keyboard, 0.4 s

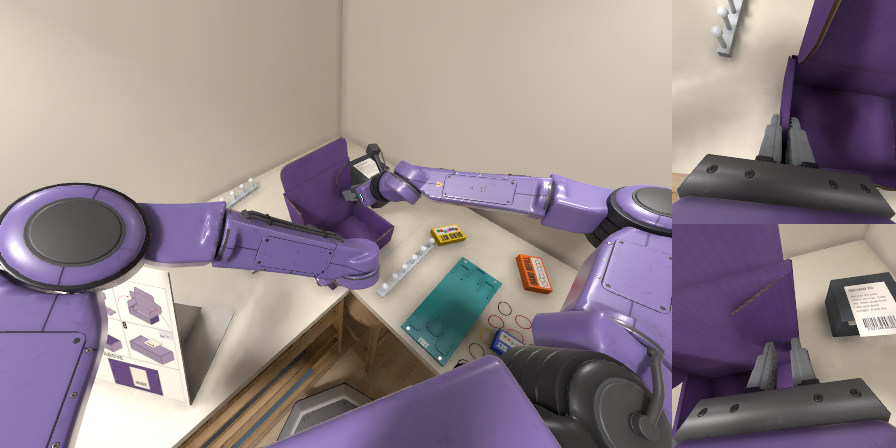R 44 468 505, -49 66 57, 76 1 65, 22. L -43 538 315, -38 81 45, 76 -1 65, 13. Base. Head -18 50. Camera 594, 0 77 64, 100 0 0

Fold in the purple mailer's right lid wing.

R> d15 s15 x1 L> x13
